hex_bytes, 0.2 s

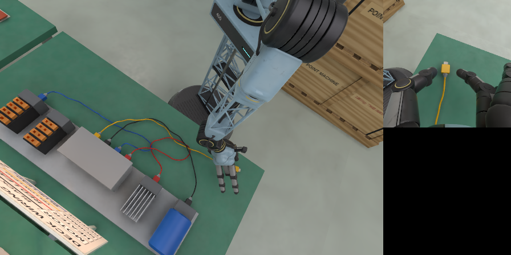R 393 910 234, 65 73 -22, -25 -6 -97, 45, tips 0 -35 176, 30 125 157, 0 33 178, -30 125 157. Base. Camera 1825, 19 90 40, 98 -21 0

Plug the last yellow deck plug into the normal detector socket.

7DF7F086C7467F08C7B8380080D800800800800800800800800800800800800800
